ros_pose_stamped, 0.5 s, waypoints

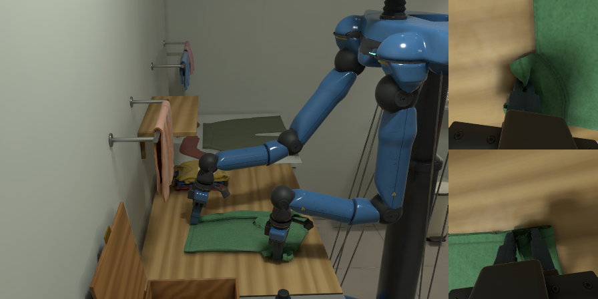R 660 -49 23, 26 5 -96, -2 -100 -6, 25. L 385 178 15, 2 -11 -99, -35 -93 10, 4. Base. Camera 602 1425 901, -3 -92 -38, -100 4 -1
right_pose: {position: {x: 0.6601, y: -0.0490, z: 0.0233}, orientation: {x: -0.991, y: 0.016, z: -0.131, w: 0.030}}
right_gripper: {position: 0.0249}
left_pose: {position: {x: 0.3852, y: 0.1781, z: 0.0146}, orientation: {x: 0.982, y: -0.178, z: 0.018, w: 0.054}}
left_gripper: {position: 0.0038}
base: {forward: 0.0000, left: 0.0000, turn_left: 0.000}

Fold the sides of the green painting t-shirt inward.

right_pose: {position: {x: 0.6602, y: -0.0398, z: 0.0441}, orientation: {x: -0.991, y: 0.021, z: -0.130, w: -0.012}}
left_pose: {position: {x: 0.3854, y: 0.1789, z: 0.0132}, orientation: {x: 0.982, y: -0.178, z: 0.018, w: 0.054}}
left_gripper: {position: 0.0011}
base: {forward: 0.0002, left: 0.0000, turn_left: 0.000}
